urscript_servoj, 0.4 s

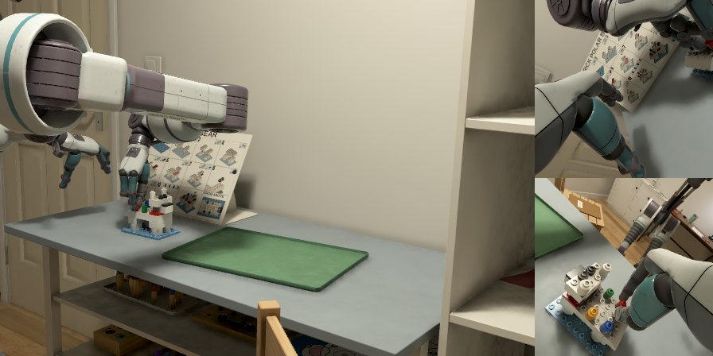R joints 106 25 -94 85 112 -101 -122, 635 -52 88, -1 -1 -100, -100 -5 1, 3, tips 22 41 153, 25 73 155, 9 56 79. L joints 76 52 -67 129 12 -73 40, 680 148 142, 40 26 -88, -84 48 -24, 119, tips 22 14 152, 30 -130 154, 6 -130 154. Torso joints 432. Camera -1048 -1081 567, 92 34 -20, 35 -94 3
servoj([1.8523, 0.4448, -1.6460, 1.4886, 1.9518, -1.7590, -2.1231]) # right
rq_move(249) # right
set_thumb([0.022, 0.041, 0.153]) # right
set_index([0.025, 0.073, 0.155]) # right
set_middle([0.009, 0.056, 0.079]) # right
servoj([1.3343, 0.9059, -1.1679, 2.2539, 0.2181, -1.2827, 0.6954]) # left
rq_move(0) # left
set_thumb([0.022, 0.014, 0.152]) # left
set_index([0.030, -0.130, 0.154]) # left
set_middle([0.006, -0.130, 0.154]) # left
set_torso([0.432])

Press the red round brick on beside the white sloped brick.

servoj([1.8736, 0.4655, -1.6145, 1.5161, 1.9849, -1.7779, -2.0708]) # right
rq_move(243) # right
set_thumb([0.022, 0.039, 0.153]) # right
set_index([0.024, 0.074, 0.155]) # right
set_middle([0.009, 0.055, 0.080]) # right
servoj([1.3341, 0.9057, -1.1682, 2.2548, 0.2174, -1.2838, 0.6956]) # left
